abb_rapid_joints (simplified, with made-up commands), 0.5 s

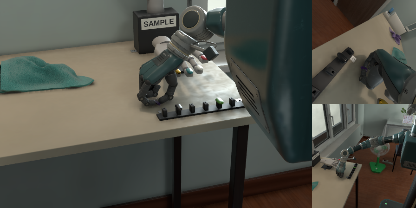R joints 68 9 -85 57 105 -56 -71, 579 129 -4, 11 5 -99, -25 97 2, 2, tips 18 35 106, 18 59 107, 6 43 74, -10 40 66, -21 39 60. Torso joints 642. Base. Camera -444 301 534, 88 -15 -46, -17 -98 -2
MoveAbsJ [68.2,9.1,-85.5,56.9,104.9,-55.7,-71.4], v10, fine, tool0;
g_MoveTo 1.6;
Set_thumb [17.6,34.6,106.4];
Set_index [18.3,59.1,107.4];
Set_middle [5.9,43.3,73.6];
Set_ring [-9.7,40.5,66.1];
Set_little [-21.3,38.6,59.9];
Set_torso [641.7];
Set_base [0.0,0.0,0.0];

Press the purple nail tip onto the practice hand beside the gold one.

MoveAbsJ [63.3,10.7,-78.4,55.2,111.2,-56.2,-80.7], v60, fine, tool0;
g_MoveTo 0.0;
Set_thumb [17.5,37.6,106.1];
Set_index [18.4,55.3,107.5];
Set_middle [5.7,43.4,73.5];
Set_ring [-9.8,40.5,66.2];
Set_little [-21.1,38.6,60.0];
Set_base [0.0,-0.1,0.0];
